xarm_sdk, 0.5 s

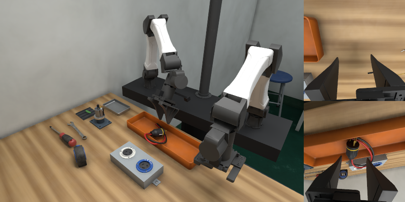R 305 -8 883, 59 -1 -81, 30 93 20, 58. L 397 299 881, -1 3 -100, -1 100 3, 75. Camera 928 433 1433, -66 -55 -51, -63 77 -1
right.set_servo_cartesian([305.0, -8.0, 883.4, 165.9, 33.3, 154.6])
right.set_gripper_position(656)
left.set_servo_cartesian([396.7, 298.6, 880.6, 178.5, -0.8, -179.5])
left.set_gripper_position(850)

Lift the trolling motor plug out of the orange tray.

right.set_servo_cartesian([315.1, -15.2, 825.6, 166.1, 33.3, 153.0])
right.set_gripper_position(655)
